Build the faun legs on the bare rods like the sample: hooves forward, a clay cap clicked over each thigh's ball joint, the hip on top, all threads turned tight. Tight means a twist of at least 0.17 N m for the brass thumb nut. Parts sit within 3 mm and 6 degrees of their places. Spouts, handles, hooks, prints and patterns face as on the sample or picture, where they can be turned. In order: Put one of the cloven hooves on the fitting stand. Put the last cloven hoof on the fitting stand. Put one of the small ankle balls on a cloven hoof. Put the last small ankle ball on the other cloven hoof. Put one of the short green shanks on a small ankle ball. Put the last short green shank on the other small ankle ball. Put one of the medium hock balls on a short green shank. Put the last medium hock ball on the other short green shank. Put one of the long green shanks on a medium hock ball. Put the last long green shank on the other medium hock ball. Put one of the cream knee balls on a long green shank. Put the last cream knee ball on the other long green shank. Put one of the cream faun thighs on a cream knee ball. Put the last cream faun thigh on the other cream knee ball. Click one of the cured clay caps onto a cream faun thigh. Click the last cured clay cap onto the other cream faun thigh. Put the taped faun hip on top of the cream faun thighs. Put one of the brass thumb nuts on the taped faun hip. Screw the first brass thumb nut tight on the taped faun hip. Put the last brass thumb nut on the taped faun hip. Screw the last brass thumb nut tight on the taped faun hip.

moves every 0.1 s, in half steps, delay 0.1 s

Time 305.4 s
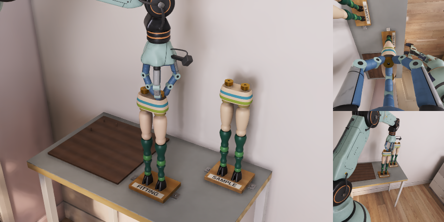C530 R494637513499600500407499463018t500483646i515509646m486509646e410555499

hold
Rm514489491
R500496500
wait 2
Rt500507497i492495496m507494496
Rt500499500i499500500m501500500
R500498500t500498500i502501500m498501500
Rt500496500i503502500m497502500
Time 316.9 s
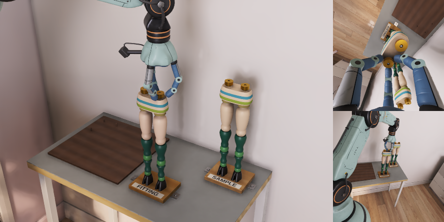C530 R494637513499600500538501592029t500477647i519512647m480511646e410555499

R500500500500390500500
R500500500500392500500i502499500
R500500500500394500500
R500500500500392500500i501500500
R500500500500400500500
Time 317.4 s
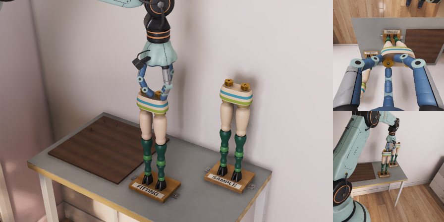C530 R494637513500600500440500580030t500477647i520511647m480511646e410555499

R500500500500438500500
R500500500500478500500
hold
Rt500506500i495497500m504498500
hold
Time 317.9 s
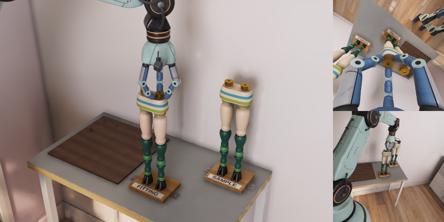C530 R494637513499600500415499552029t500477647i520511647m480511646e410555499

Rt500506500i495497500m504498500
Rt500501499m504498500
Ri499500499m504498500
Rt500506498i494497497m504498498
Rt500514494i485491492m512493493
Rt500517492i481489489m516491490
R500500500500506500500
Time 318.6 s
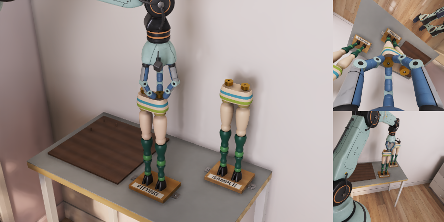C530 R494637513499600500415500552019t500483647i515509647m485509646e410555499

R500500502500542500500
R500498502500582500500t500515493m515490491
R498498500500598500500
R498500500500600500500t500517492i480488488m517488489
R500500500500602500500t500519490i478487486m519487487
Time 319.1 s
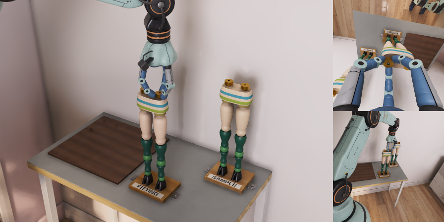C530 R494637513500600500460500592018t500483647i515508646m486509646e410555499

R500498500500600500500t500521489i476486484m521486485
R500498500500600500500
R500498500500602500500
R498498500500602500500
R498498500500602500500
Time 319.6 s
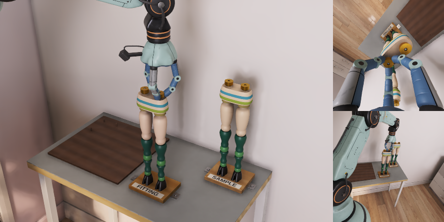C530 R494637513499600500552501585017t500483647i515508646m486509646e410555499

R500498500500602500500
R500498500500602500500
R500498500500600500500
R500498500500600500500t500515493i481490490m514488491
R498498500500602500500t500514493i481491490m513487491
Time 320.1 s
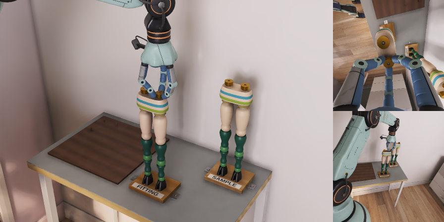C530 R494637513499600500600501505017t500484647i516508646m487510646e411555499

R498498502500602500500
R498498502500604500500t500516492i479491488m513485490
R500498502500602500500t500517491i477490486m515483488
R500498500500600500500t500519490i474490485m516480486
R500498500500596500500t500520489i473490484m517479485
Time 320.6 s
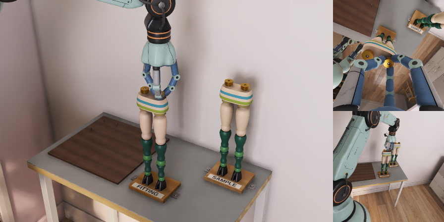C530 R494637513499600500561501421018t500483647i516506646m488512646e411555499

R500498502500560500500i473491484m516478485
Ri472492484m515477486
hold
Ri472493484m515475485
R500498500498506500500
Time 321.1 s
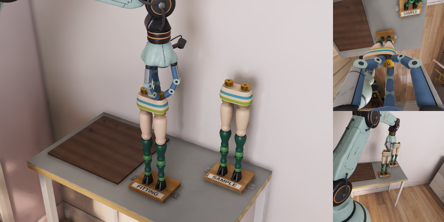C530 R494637513499600501530501405017t500484647i516506646m488512645e411555499

R500498500498524500500t501520490i472493484m514474485
R500498500500546500500
R500498500500554500500
R498498502500552500500
R498498502500534500500t501521489i472494484m513474485
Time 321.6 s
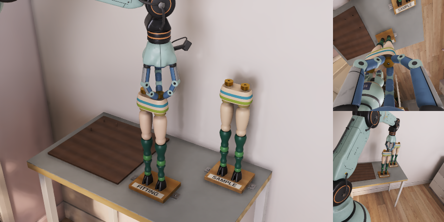C530 R494637513499600500498500400017t500483647i515507646m488512645e411555499

hold
hold
Rt501516492i479494489m513480488
Rt500505498i493497497m504494497
Rt500499500i501500500m499501500
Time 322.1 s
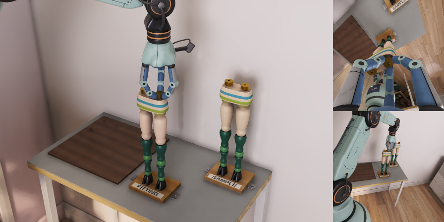C530 R494637512499600501488500401018t500483647i514509646m488511645e411555499

Rt500497500i503501500m497501500
Rt500495500i504502500m495501500
Rt500494499i504503499m492500500
hold
Rt500498500m497499501
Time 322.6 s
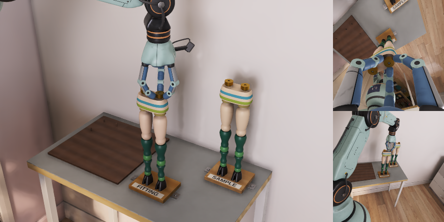C530 R494636513499600501488500401030t500477647i520511646m481513646e411555499

Rm499499501
R500490500
R500476500t500501500
R498454498
R492434497
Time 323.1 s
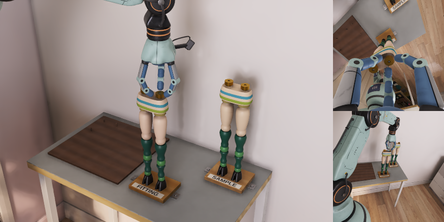C530 R494633513499600500488500401032t500476647i521512646m479512647e409554499

R472424494
R451426489
R433436484
R423448481
R425454481
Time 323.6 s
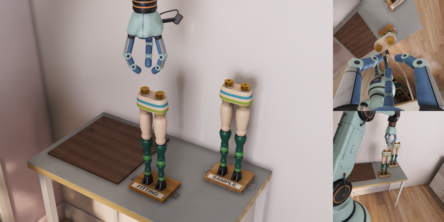C530 R482614510499600501488501401032t500476647i521512646m479512647e394542496

R435462484
R455474489
R474484494
R488492497
hold
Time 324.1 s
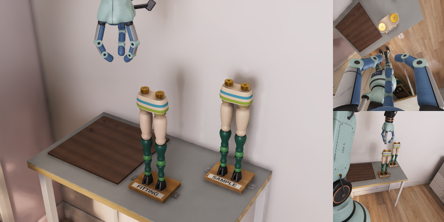C530 R468606507499600501488501401032t500476647i521512646m479512647e383536494

hold
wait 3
R502502500
hold
hold
hold
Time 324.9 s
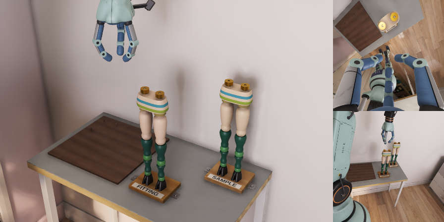C530 R468606507499600500488500401032t500476647i521512646m479512647e383536494

hold
hold
hold
hold
hold
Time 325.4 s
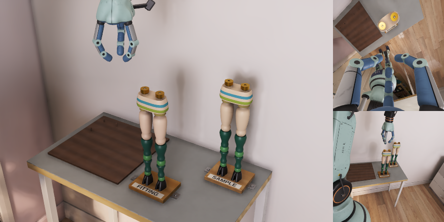C530 R468606507499600500488500401032t500476647i521512646m479512647e383536494

hold
hold
hold
hold
hold
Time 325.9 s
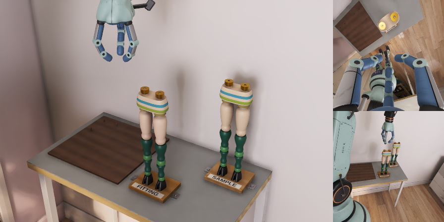C530 R468606507499600500488500401032t500476647i521512646m479512647e383536494

done
